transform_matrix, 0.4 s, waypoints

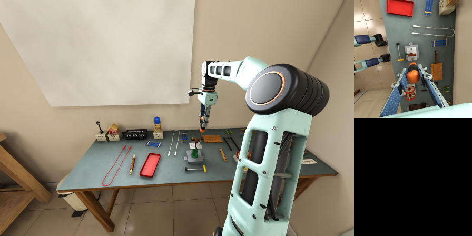R 539 -133 303, 2 0 -100, 100 3 2, 32. Base. Camera 9 118 666, 84 -16 -51, -18 -98 0
matrix: -0.028 0.999 0.018 0.539 1.000 0.028 -0.001 -0.133 -0.001 0.018 -1.000 0.303; gripper: 0.032
base: 0.000 0.000 0.000

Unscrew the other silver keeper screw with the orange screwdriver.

matrix: 0.778 0.628 0.016 0.538 0.629 -0.778 -0.007 -0.133 0.008 0.015 -1.000 0.304; gripper: 0.000
